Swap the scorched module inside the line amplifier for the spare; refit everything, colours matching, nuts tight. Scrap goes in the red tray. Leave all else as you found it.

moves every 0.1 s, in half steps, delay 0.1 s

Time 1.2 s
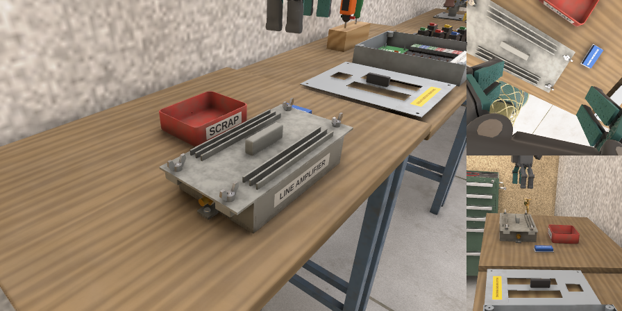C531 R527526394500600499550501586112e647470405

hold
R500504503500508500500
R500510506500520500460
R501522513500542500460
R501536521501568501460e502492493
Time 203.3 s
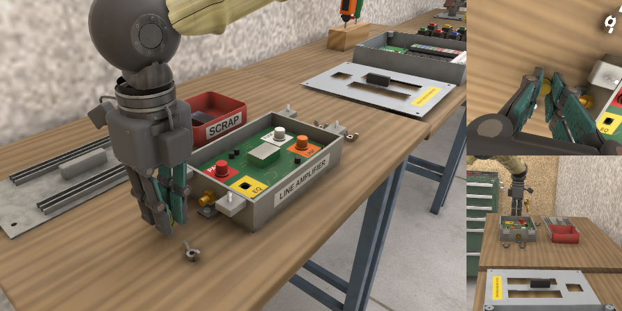C531 R478571341500600499567501574015e582485395

R526430516e541476511
R553436533e566478526
R576458549e586486540
R590484558e596498547
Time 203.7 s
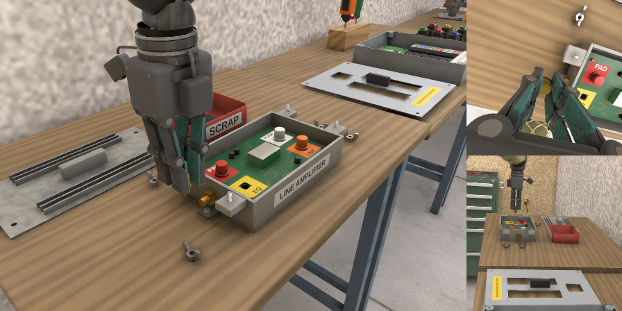C531 R489559348499600499567501574015e596480400

R589504557e590510547
R569524545e567516539
R544534530e540516525
R521528513501500499500e518512513
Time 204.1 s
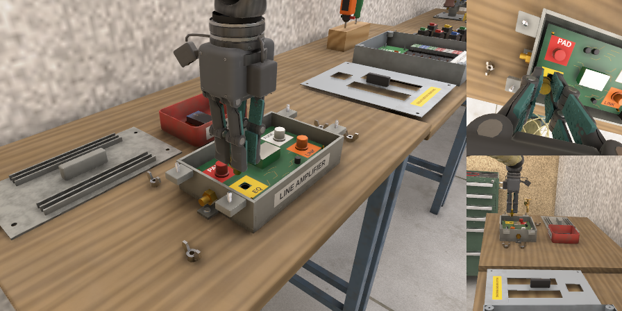C531 R503561358499600499567501574015e610482408

R507514502
R501504499
hold
hold
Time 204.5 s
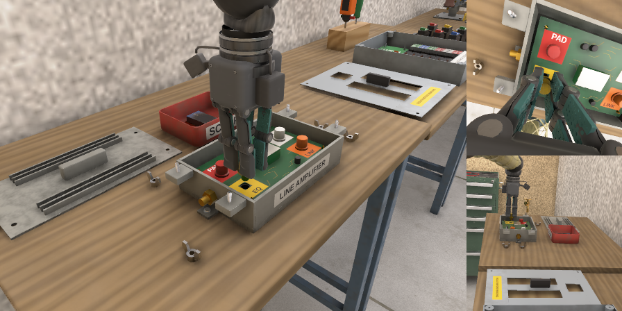C531 R505564359500600499567501574015e612484409

hold
R499504499
R499508499
R500514500
R500516500
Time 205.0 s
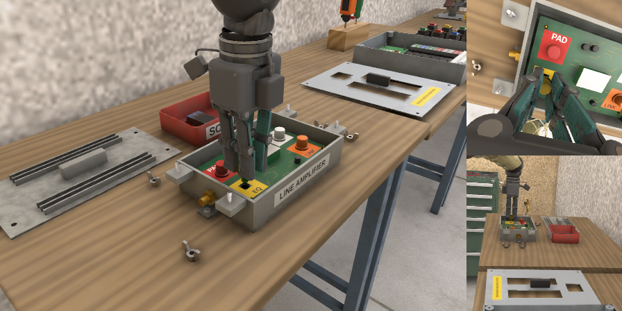C531 R505566359500600499567501574015e612484409

R500522500
R500526500
R500526500
R500530500e493516507
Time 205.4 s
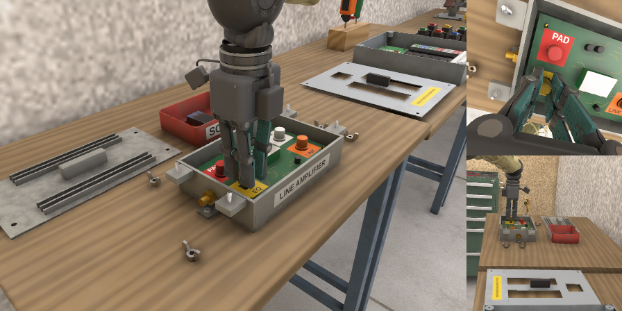C531 R505569359500600499567501574015e611485410

R500532500
R500536500
R500536500
hold
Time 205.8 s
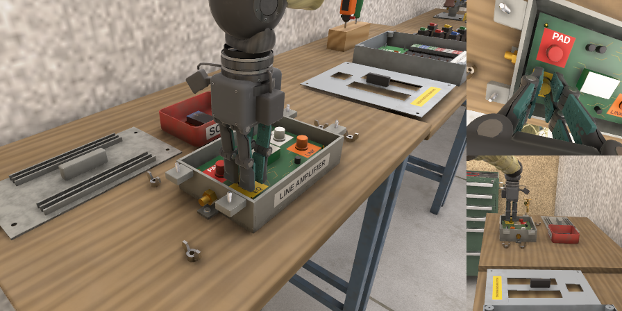C531 R505571359499600500567501574015e611486410

R500520500
R500508500
R500500500
R500494500
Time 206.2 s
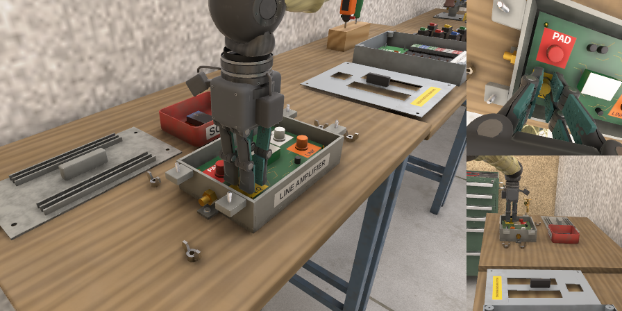C531 R505571359499600500567501574015e611486410

R500492500
hold
hold
R500492500500500500521
hold
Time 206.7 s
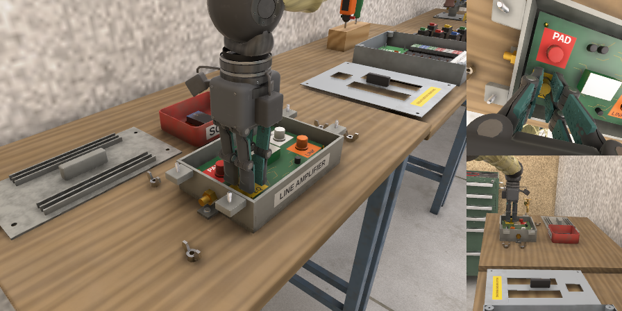C531 R505571359500600499567501574015e611486410

hold
hold
R499494499
R500478497e503498500
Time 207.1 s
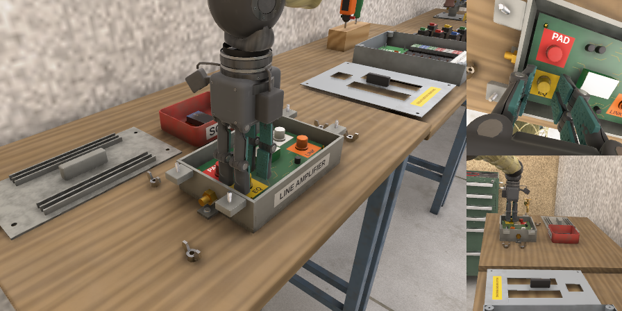C531 R505570359500600499567501574036e611485410

R497462500500498500500
R491450503500494500500
R471454507500482500500
R441474516500462500500e459512492
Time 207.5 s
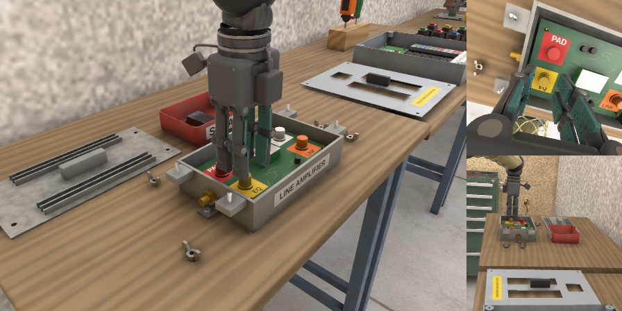C531 R504561360500600499564501576036e611483408

R413494527500444500500e434530493
R395502535500432500500e418538489
R387502534501426501500e412540481
R386500533501424501500e409542476
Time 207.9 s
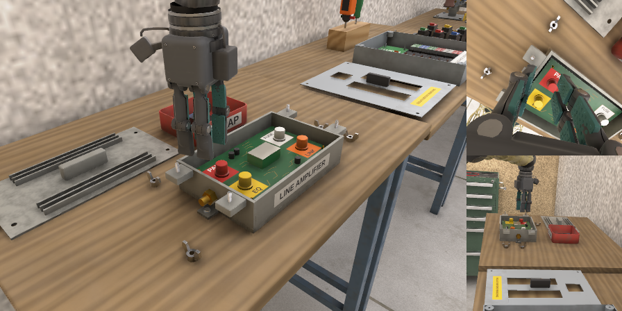C531 R487559365500600498532501595036e599488407

R387500534501424501500e410542471
R386502536501424501500e409542464
R384508534501424501500e405546457
R384516534503426503500e407550453
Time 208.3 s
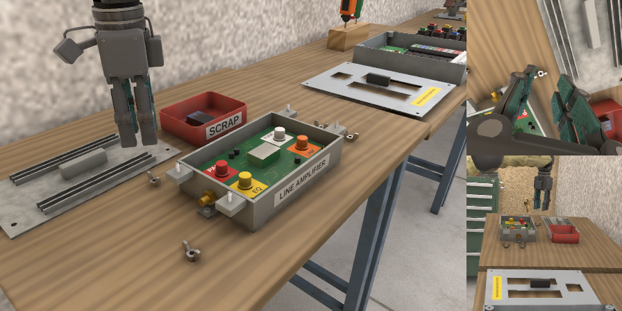C531 R459559374501600498469502595036e573500398

R397526533503432503500e414552452
R417536525500446503500e431550458
R444532516503464503500
R473518509503482503500
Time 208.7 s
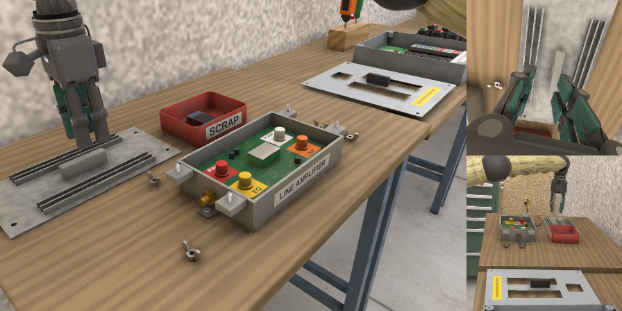C531 R439565380501600498430502571036e557510388

R491504503
hold
R500500500501500501500
hold
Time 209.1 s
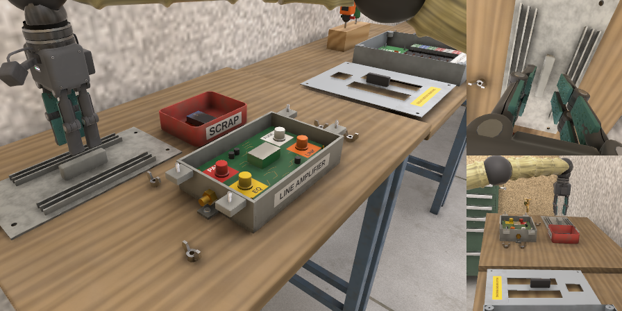C531 R436566381500600499426501568036e557511388

hold
hold
R500516497
R500534497
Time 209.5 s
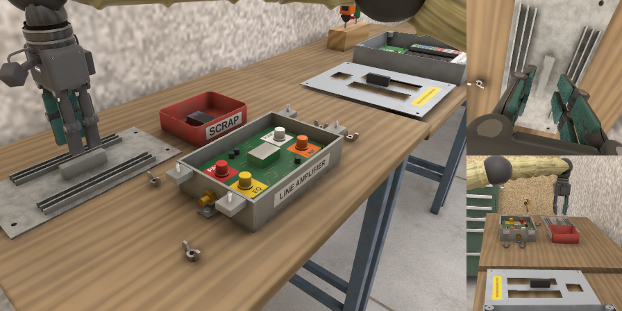C531 R437566381500600499426500567036e557511388

R500542500
R500540500
R500530500e498520507
R500520500
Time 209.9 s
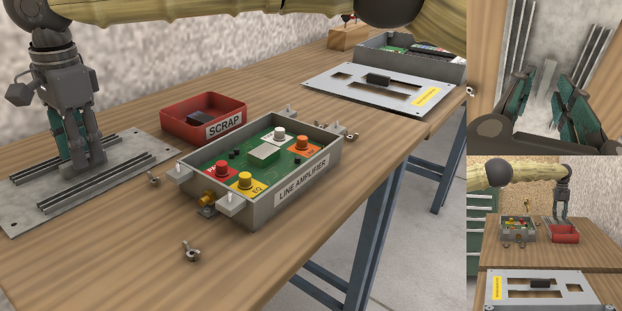C531 R437574381500600499426500568036e557514389

R500512500
R500504500
hold
R500500500500500500465
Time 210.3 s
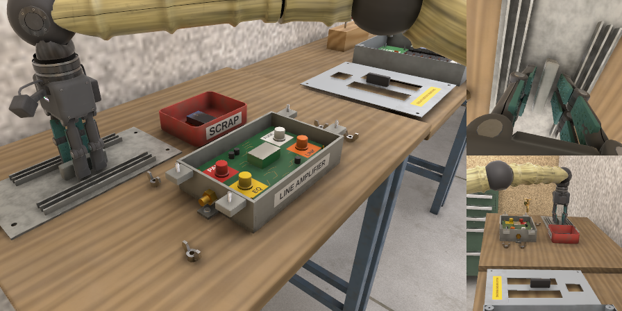C531 R436578381500600499426500568036e556516390

hold
hold
hold
hold
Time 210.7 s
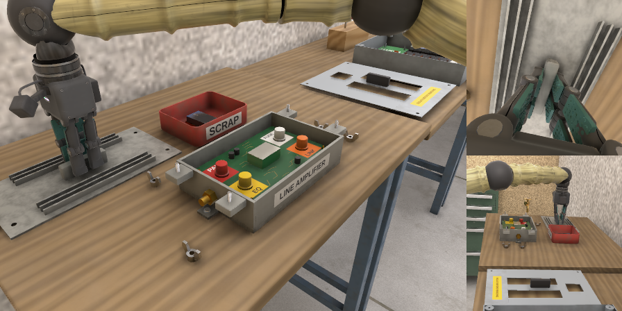C531 R436578381500600499426500568016e556516390

hold
R501486499
R504468499
R523440498
R547418497e544456524
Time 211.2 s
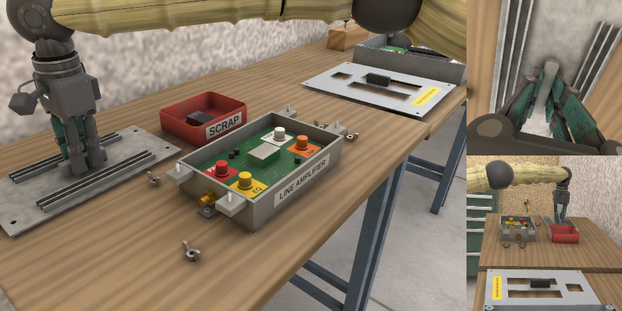C531 R437574381500600499426501568016e559512390

R578412496e572452545
R599426495
R612452494
R616476493e598476559
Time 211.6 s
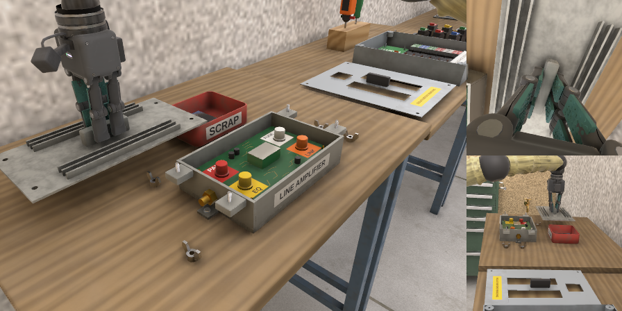C531 R455558380499600500426499568016e577502401

R616488493e600490557
R615494494e596492550
R615494494e596494544
R616494493e599498542
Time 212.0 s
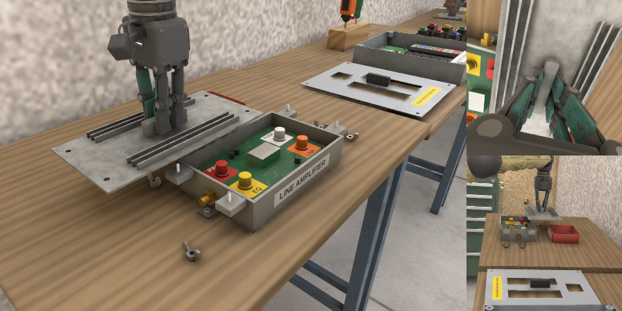C531 R477557379499600500426499568016e594500411

R616494493e598500537
R613494493e595504532
R598494494
R574496494
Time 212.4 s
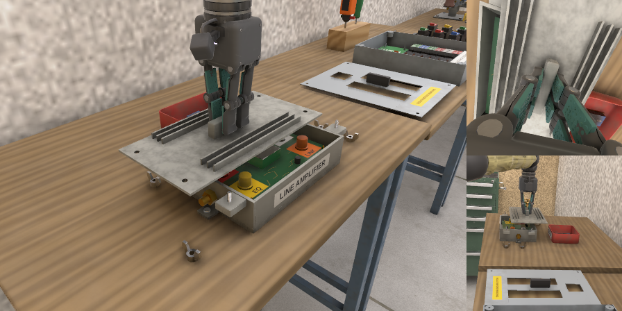C531 R505557378499600500426499568016e620501420

R543496496
R519496496
hold
hold
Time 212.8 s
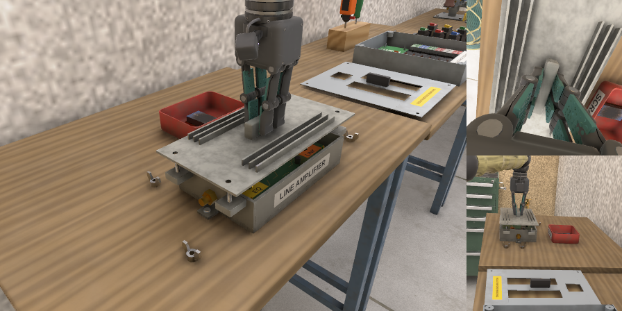C531 R513557377499600499426500567016e625501421

hold
R501500499
R501506499
R500512497
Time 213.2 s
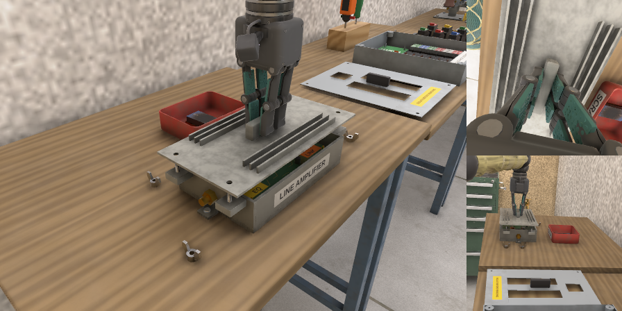C531 R514558377500600499426500567016e625501422

R500514497
R500514497e497512506
R500512500
R500510500
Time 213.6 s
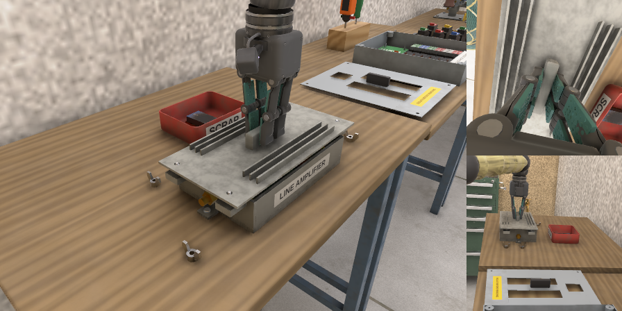C531 R513562377499600499426500568016e625503422

R501508499
R500502497
hold
hold
R500502500500500500520
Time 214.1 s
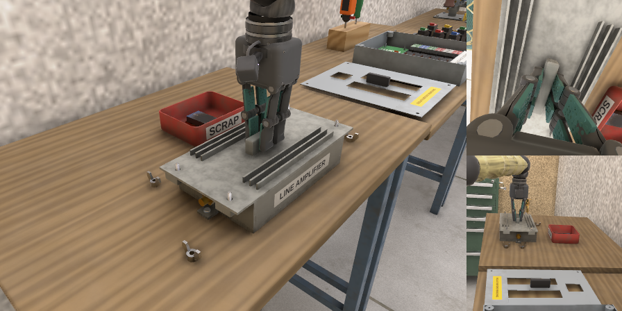C531 R513564377500600499426500568016e625504423

hold
hold
hold
R500498497
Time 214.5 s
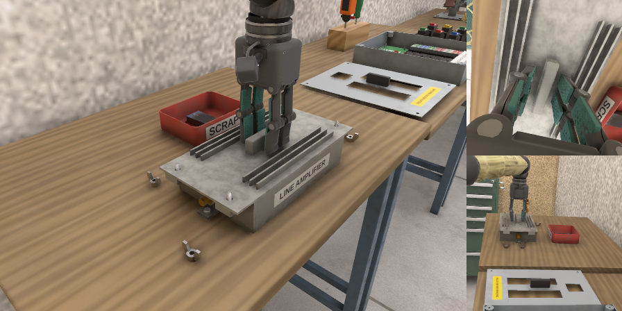C531 R513564377500600499426500568036e625504423

R500486497
R500472497
R499460496500502500500
R495456491500508500500
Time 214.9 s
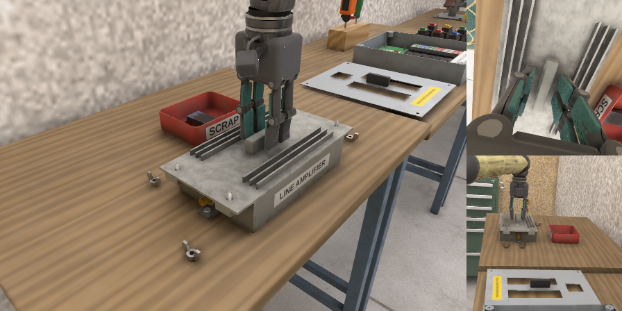C531 R513560377499600499426500568036e625501422

R485470473500526500500e479480487
R475490452500546500494e461478482
R461500432500566500500e444466470
R453500418500580500500e434454458
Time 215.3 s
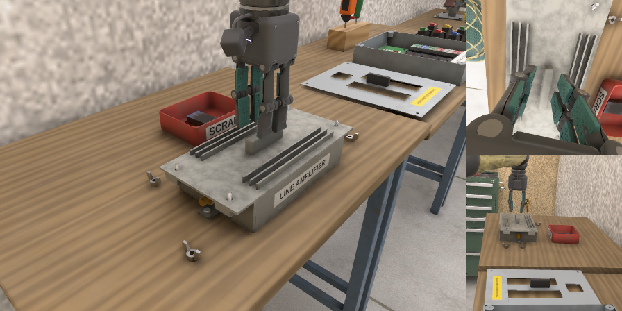C531 R509555369499600499446500584030e617495417

R451498409500586500500e428450452
R449498408500590500500e427448445
R449504408500590500500e427448439
R451508409499590501500e429452435
